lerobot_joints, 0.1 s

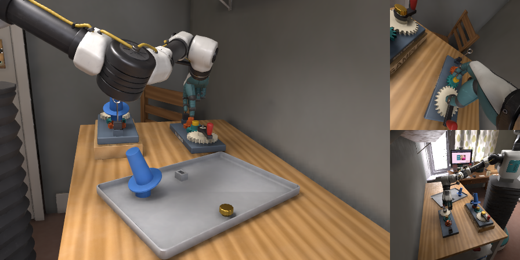R joints 14 60 91 76 -69 -27, 476 -493 122, 0 0 -100, 90 44 0, 56, tips 15 11 124, 24 82 125, 6 83 125, -9 40 66, -21 39 59. Torso joints 334. Base. Camera -465 -768 354, 92 25 -29, 27 -96 4
{"j1.pos": 14.1, "j2.pos": 59.8, "j3.pos": 91.1, "j4.pos": 75.7, "j5.pos": -68.6, "j6.pos": -26.8, "grip.pos": 59, "thumb_x.pos": 14.8, "thumb_y.pos": 11.1, "thumb_z.pos": 124.3, "index_x.pos": 23.7, "index_y.pos": 82.1, "index_z.pos": 125.4, "middle_x.pos": 6.2, "middle_y.pos": 82.6, "middle_z.pos": 125.4, "ring_x.pos": -9.5, "ring_y.pos": 39.8, "ring_z.pos": 65.5, "little_x.pos": -21.2, "little_y.pos": 39.3, "little_z.pos": 59.3, "t1.pos": 334.4, "forward.pos": 0.0, "left.pos": 0.0, "turn_left.pos": 0.0}

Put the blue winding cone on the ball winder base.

{"j1.pos": 12.7, "j2.pos": 65.7, "j3.pos": 89.4, "j4.pos": 90.9, "j5.pos": -72.9, "j6.pos": -45.2, "grip.pos": 59, "thumb_x.pos": 14.8, "thumb_y.pos": 10.6, "thumb_z.pos": 124.3, "index_x.pos": 23.2, "index_y.pos": 82.1, "index_z.pos": 125.7, "middle_x.pos": 6.2, "middle_y.pos": 82.6, "middle_z.pos": 125.4, "ring_x.pos": -9.5, "ring_y.pos": 40.3, "ring_z.pos": 64.9, "little_x.pos": -20.6, "little_y.pos": 39.1, "little_z.pos": 58.9, "t1.pos": 334.4, "forward.pos": 0.2, "left.pos": 0.1, "turn_left.pos": 0.0}
